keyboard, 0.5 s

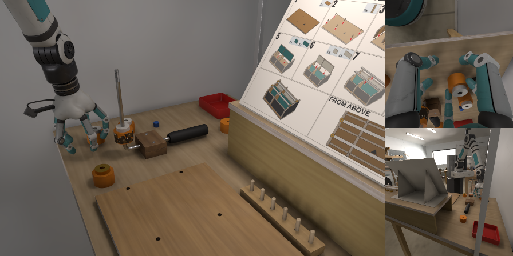R -290 422 763, 8 99 14, 50 -16 85, 77, tips 0 -46 147, 44 -14 147, 28 38 147, -28 37 147, -44 -14 147. Base. Camera 455, 0 45 89, 100 0 0

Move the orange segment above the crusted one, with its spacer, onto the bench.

> f8 w1 k1 x15 thumb 0 -2 0 index 2 0 0 ring -1 2 -1 little -2 0 0
